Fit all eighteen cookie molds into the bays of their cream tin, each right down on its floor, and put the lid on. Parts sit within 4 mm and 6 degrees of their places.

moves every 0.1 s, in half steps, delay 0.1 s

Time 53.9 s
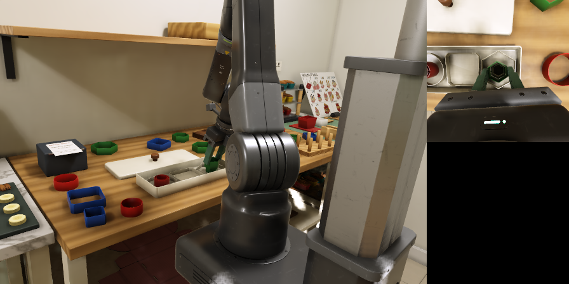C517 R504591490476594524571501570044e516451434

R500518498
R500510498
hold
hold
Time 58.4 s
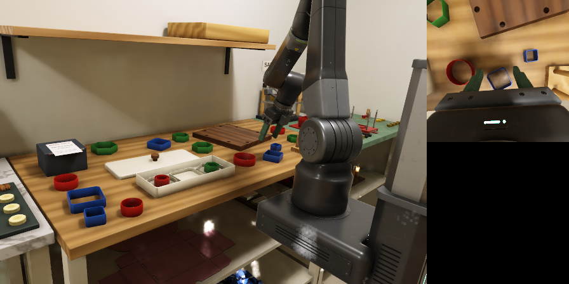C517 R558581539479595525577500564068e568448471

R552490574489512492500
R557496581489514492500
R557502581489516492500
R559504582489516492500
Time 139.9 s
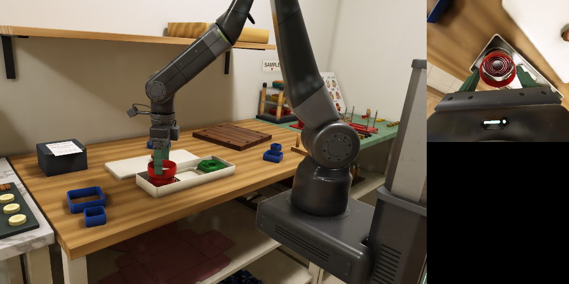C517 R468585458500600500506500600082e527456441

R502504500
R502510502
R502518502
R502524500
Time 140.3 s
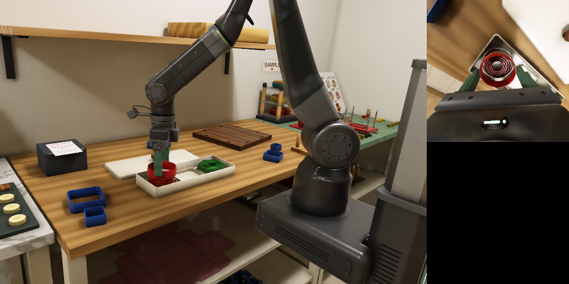C517 R468586459500600500506500600082e526457441

R502524498
R502520500
R502518500
R502518500
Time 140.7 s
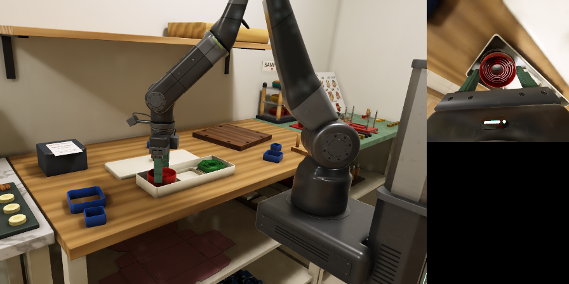C517 R468592459500600500506500600082e522459441

R502516500
R504510501
R504504501
hold
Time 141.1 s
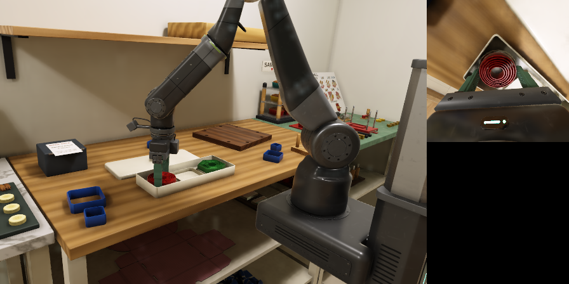C517 R468595459500600500506500600082e519460441

R502500500
hold
R502500500500500500510
R502500500500500500508
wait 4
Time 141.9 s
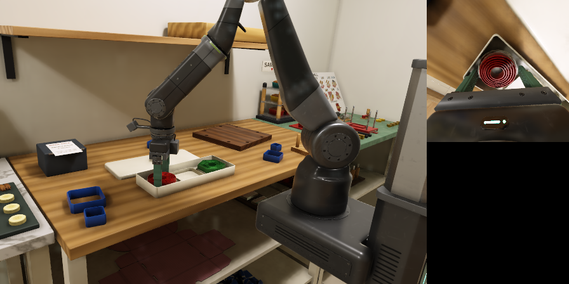C517 R468595459500600500506500600090e519461441

hold
hold
R502470500
R505442503
R521444517500504500500
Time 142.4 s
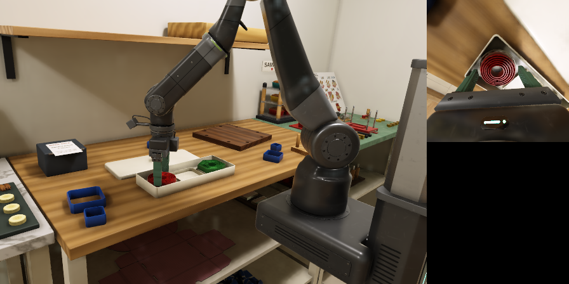C517 R468591459500600500506500600090e521460441

R538464534500508500500
R552478554500510500500
R564482564500514500500
R573486572500516500500
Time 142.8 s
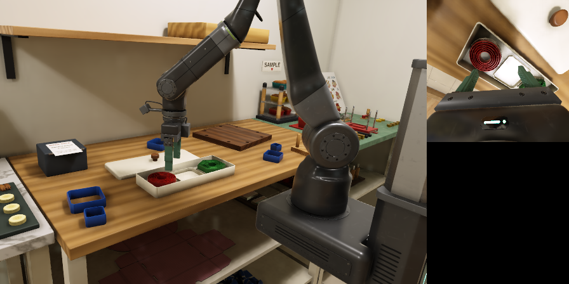C517 R477583467500600500512500599090e531454444

R577490573500516500500
R575494573500514500500
R574496575500514498500
R574498575500516498500
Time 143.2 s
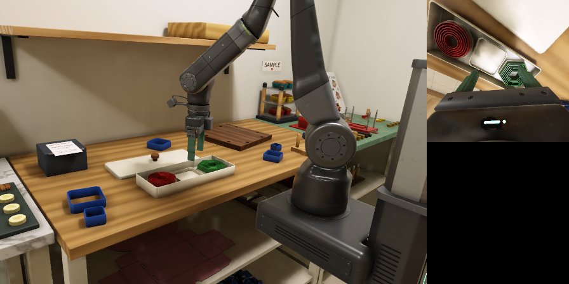C517 R493582483499600500524501597090e541451451

R574498575502516500500
R574498575502514500500
R575498573500514498500
R574500575500516498500
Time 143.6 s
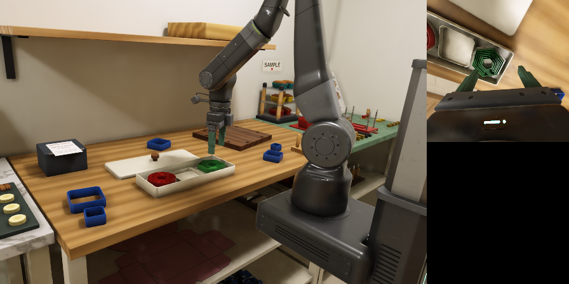C517 R510581499499600499535501594090e547449457

R574500575502516498500
R574498575502516498500
R573498574502516500500
R572498576500514500500
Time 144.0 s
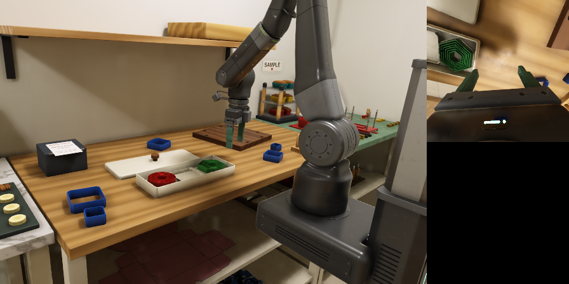C517 R526581514500600500546500589090e552449464

R574498575500514498500
R574500575502516498500
R574500575502516498500
R574500577500516498500
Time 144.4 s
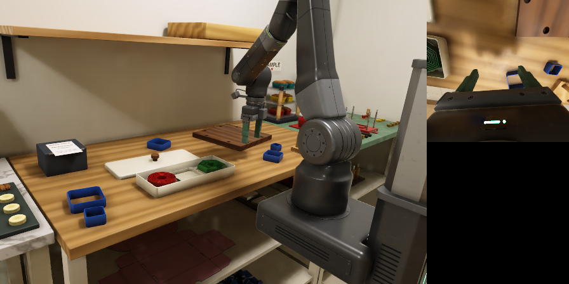C517 R542581530499600500556501583090e557451472

R573502574500514498500
R573504574502514498500
R573506572502516498500
R568512567500514500500
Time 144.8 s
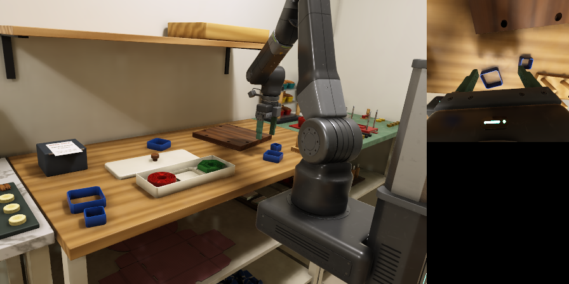C517 R558582546500600500565500576090e562454483

R559516559500512500500
R546518546500510498500
R530518531502506498500
R516520513502504500500
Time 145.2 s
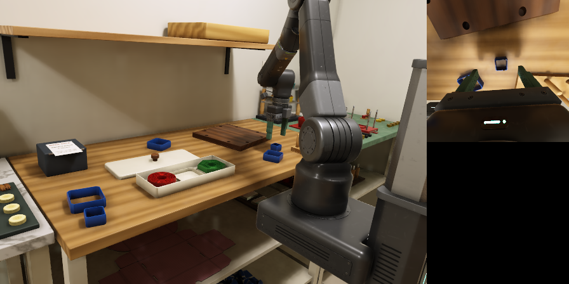C517 R570586558500600499571501570090e566459494

R504522501
R498514498
R498504498
hold
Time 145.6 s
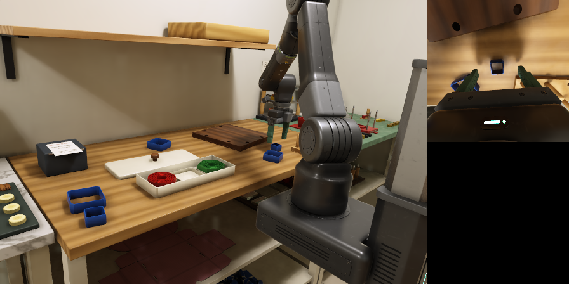C517 R571589559500600500572500569090e566461498

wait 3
R497498495
hold
R499498496
hold
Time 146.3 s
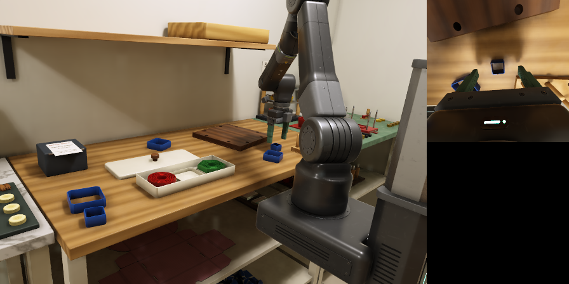C517 R571589559500600500572500569090e566461498

hold
R501516496500498500460
R499532496500498500460
R498532498500500500460
R500520498
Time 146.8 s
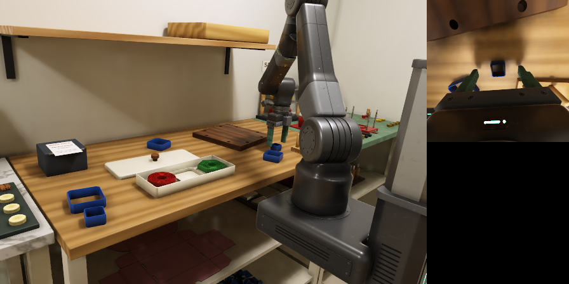C517 R571594559500600500571501570090e566462500

R500508498
R501500496500500500478
hold
hold
hold
